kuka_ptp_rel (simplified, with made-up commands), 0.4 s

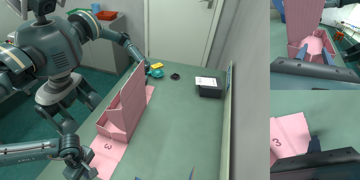R joints 69 70 -91 111 74 -74 41, 389 -342 28, 1 -3 -100, 4 -100 3, 0. L joints 23 56 -50 102 140 -50 -97, 375 109 87, 2 -98 -19, -100 -2 2, 48. Torso joints 375. Base. Camera 700 -461 676, -35 66 -66, 90 42 -6

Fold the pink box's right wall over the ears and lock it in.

R: PTP_REL {A1 -1.33, A2 -1.26, A3 -0.64, A4 2.14, A5 -4.84, A6 1.70, A7 0.25}
L: PTP_REL {A1 -0.05, A2 0.02, A3 0.04, A4 -0.01, A5 0.05, A6 -0.04, A7 -0.08}
L: GRIP(46.8)
